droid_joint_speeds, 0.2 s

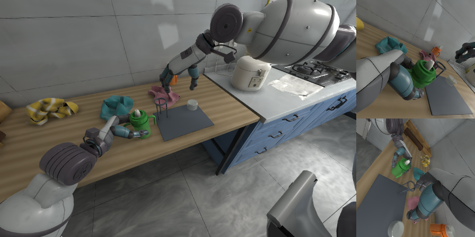R joints 148 79 -99 126 -82 57 157, 632 -292 174, 28 -12 -95, 42 91 1, 84, tips 21 6 153, 30 110 155, 6 110 155. L joints 65 34 -41 131 34 -55 88, 630 -89 50, 1 -88 -48, -100 0 -1, 59, tips 24 -15 153, 30 -94 155, 7 -95 154. Torso joints 276. Base. Camera 248 -44 429, 61 -38 -69, -53 -85 0

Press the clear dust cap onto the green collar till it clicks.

[-0.32, 0.41, -0.09, 0.07, -0.46, -0.33, -0.28, 0.29, 0.000, 0.000, 0.000, 0.000, 0.000, 0.000, 0.000, 0.000, 0.000, 0.00, 0.00, 0.00, 0.00, 0.00, 0.00, 0.00, 0.62, 0.000, 0.000, 0.000, 0.000, 0.000, 0.000, 0.000, 0.000, 0.000, 0.000, 0.000, 0.000, 0.00]
